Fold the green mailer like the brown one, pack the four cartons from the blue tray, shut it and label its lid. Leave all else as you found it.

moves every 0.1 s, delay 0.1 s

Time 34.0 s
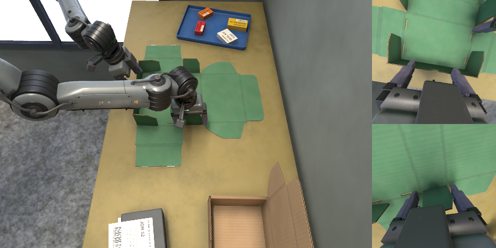C559 R503696367514599500599486501084e411624343 L456681399535594500501500400094e389636473

R494499501
R493496500
R493492500
R492488500
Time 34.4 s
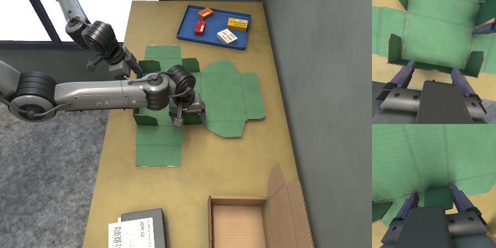C559 R501695368514599500599486501084e409625342 L456681399535594500501500400094e389636473

R490486500500500502500
R486487500500500503500
R484488500500500505500
R480490499500500506500
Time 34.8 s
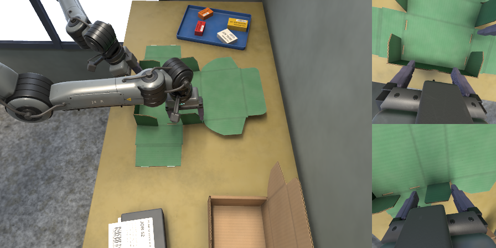C559 R499687368513599500599487501085e406627343 L457681399535594500501500400094e388636473

R478492500500500507500
R476495500499500507500
R475496500499500507500
R474499500500500507500
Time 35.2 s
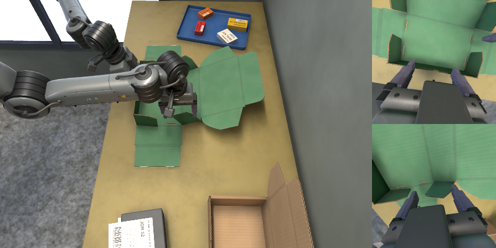C559 R492682367506600500600494501085e402629347 L457681399535594500501500400093e388636473

R474502500500500506500
R474505500
R474507500
R476509500
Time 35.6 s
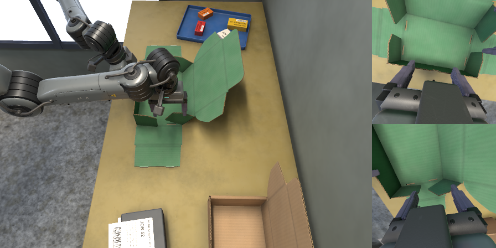C559 R483680367503600500600497501084e394633350 L457681399535594500501500400093e388636473

R478511500
R480511499
R481512499
R485514499
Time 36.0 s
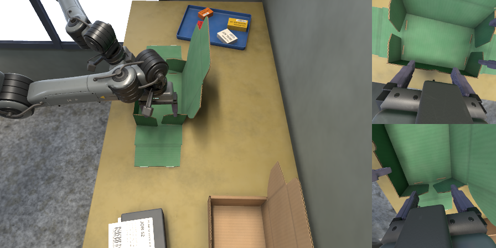C559 R477682367503600500600497501083e389635350 L456681399535594500501500400093e388636473

R489515499
R492514499
hold
hold
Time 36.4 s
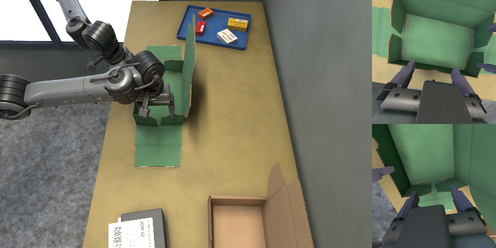C559 R475682367503600500600497501082e387635350 L456681399535594500501500400093e388636473

R492514500500499504494 L498502504500500501460
L499491508500500500460
L503485522500500500460
L505486537
